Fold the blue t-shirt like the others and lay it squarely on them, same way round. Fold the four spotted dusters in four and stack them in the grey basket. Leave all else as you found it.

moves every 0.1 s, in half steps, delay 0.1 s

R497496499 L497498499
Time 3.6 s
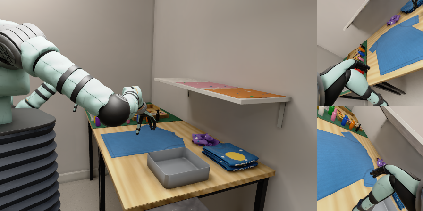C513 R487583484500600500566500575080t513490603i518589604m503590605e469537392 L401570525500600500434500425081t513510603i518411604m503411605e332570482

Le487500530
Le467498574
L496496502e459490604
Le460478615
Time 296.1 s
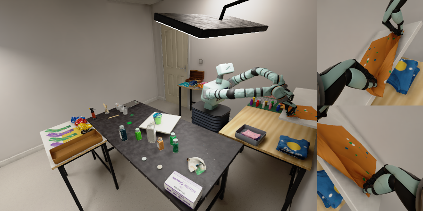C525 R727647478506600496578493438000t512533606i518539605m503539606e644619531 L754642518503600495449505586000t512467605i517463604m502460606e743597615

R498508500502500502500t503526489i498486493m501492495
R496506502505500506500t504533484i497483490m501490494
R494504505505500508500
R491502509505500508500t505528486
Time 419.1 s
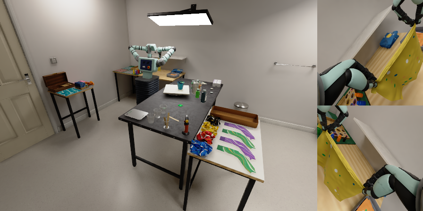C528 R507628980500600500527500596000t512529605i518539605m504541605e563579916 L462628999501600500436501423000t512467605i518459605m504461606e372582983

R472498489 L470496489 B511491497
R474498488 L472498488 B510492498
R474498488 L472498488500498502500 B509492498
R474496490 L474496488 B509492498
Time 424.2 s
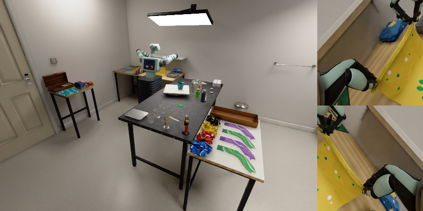C528 R532674999502600506530494595000t512529605i518539605m504541605e575612940 L487676999504600504433506426000t513467605i518458605m504461606e404600999

hold
hold
hold
hold
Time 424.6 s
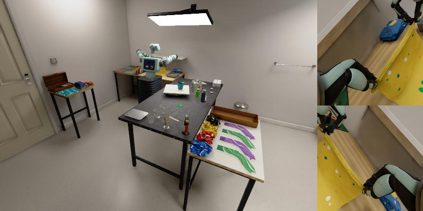C528 R532675999502600506530493595000t512529605i518539605m504541605e575613940 L488677999505600505434507425000t513467605i518458605m504461606e405601999

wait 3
R501496496
hold
R502496498 L500498500
R504500501 L502500502
R507504506502500500500 L505504507502500498500
R511508515 L509508514e517506508
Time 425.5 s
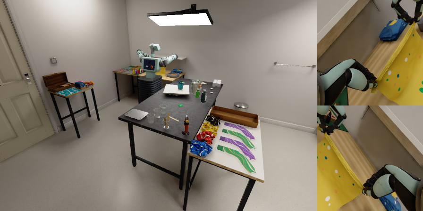C528 R533676999502600507530493595000t512529605i518539605m504541605e575614941 L488678999505600505434507426000t513467605i518458605m504461606e405601999

R516514522502500498500 L514514522502500498500e526504510
R519520525504500499500 L515520524e528512512
R519526525504500499500 L516524522504500499500
R517530522504500499500 L514526520505500497500
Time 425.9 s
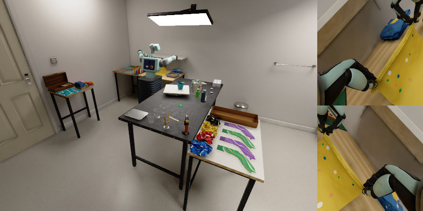C528 R536681999503600508530491595000t512529605i518539605m504541605e574619942 L491683999506600507434509426000t513467605i518458605m504461606e410604999

R513532513506500499500 L509530514505500495500
R506534501509502498500 L502534502507498495500
R496534489509504496500 L494534488507498495500
R489530475509504498500 L487530477508498494500
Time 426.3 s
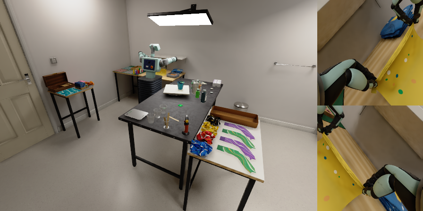C528 R537689999505599513531486594000t512529605i518539605m504541605e574626943 L492691999509599511435514426000t513467605i518458605m504461606e411611999

R485524466509504498500 L482524469508496494500
R484522462507504497500 L482520463505496495500
R482520461507502497500 L482518461505496495500
R482522461507502497500 L480518463505496495500
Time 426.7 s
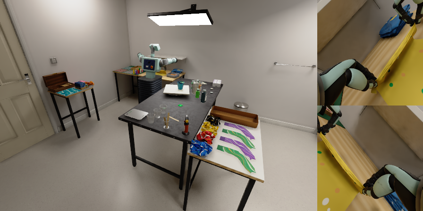C528 R534695999507598519533480592000t512529605i518539605m504541605e575630942 L489696999513598515438520424000t513467605i518458605m504461606e405618999

R482522461507504497500e498520500 L479520465507496495500
R484522464507504497500e496520501 L481520465507496495500
R484524464507504497500e496526499 L481522465507496495500
R484524464507504497500e496532499 L483522465507498495500
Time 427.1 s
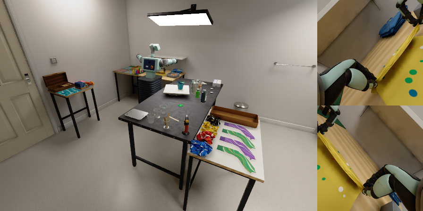C528 R530701999509597524536475590000t512529605i518539605m504541605e575635941 L484702999515597520441526424000t513467605i518458605m504461606e402624999

R484524464509502498500e497532497 L483522465505498495500
R484526464509502498500 L481522465505496495500
R483522465507504497500 L483520465507496495500
R485522468505504497500 L484518470507498497500e496522499
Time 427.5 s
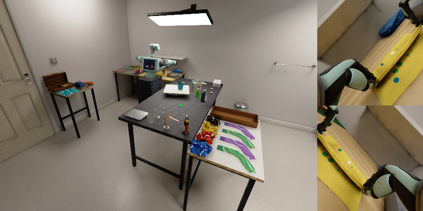C528 R526706999512595529537469587000t512529605i518539605m504541605e574643941 L481707999519595525443531424000t513467605i518458605m504461606e399631999

R487518475505502497500 L489514477505498497500e500516500
R494510482 L494508482
R496504489 L496502489
R499500494 L497498495
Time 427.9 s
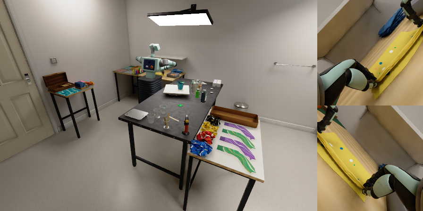C528 R524710999513594531538466586000t512529605i518539605m504541605e573647940 L479710999520594527445534424000t513467605i518458605m504461606e399633999

L498498498
hold
hold
Rt504528487i498485492m500492495 Lt503474487i498516492m501508495
Rt502514494i499498498m500503499 Lt502488494i499504497m500497498
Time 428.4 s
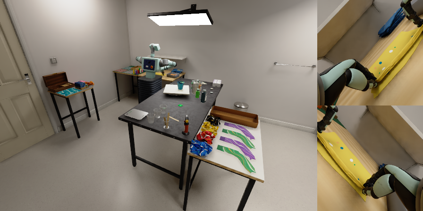C528 R524710999513594531538466586000t512530605i518539605m503540605e573647940 L479710999520594527445534424000t513467605i518458605m503462606e399633999

Rt501493499i500516501m500517501 Lt500509499i500485501m500482500
Rt501482500i500523501m501525502 Lt500520500i500480501m500478501
Rt501478501i500521500m501521500 Lt500522500i500478499m501482500
Rt500486501i500514500 Lt500514500i500487499m501487500
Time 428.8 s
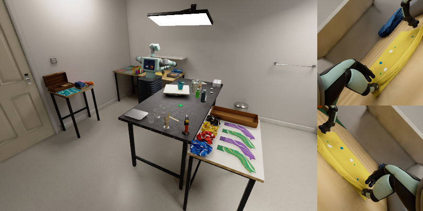C528 R524710999513594531538466586035t513515604i518562605m504563605e573647940 L479710999520594527445534424033t513485604i518438605m503440605e398633999

R500496498502502500500t500495500 Lt500505500
Ri500502500m500501500 Lm500496500
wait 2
R500498498
L502498498
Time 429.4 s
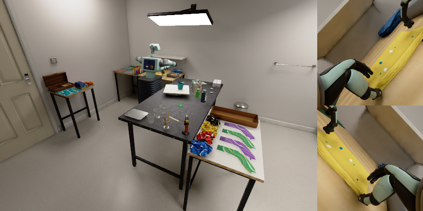C528 R524710999514594531538466586040t513513604i518565605m504565605e573648940 L479710999520594527445534424040t513487605i518434605m504434605e398633999

R502498498 L502498500
R502498500
L502496500
hold
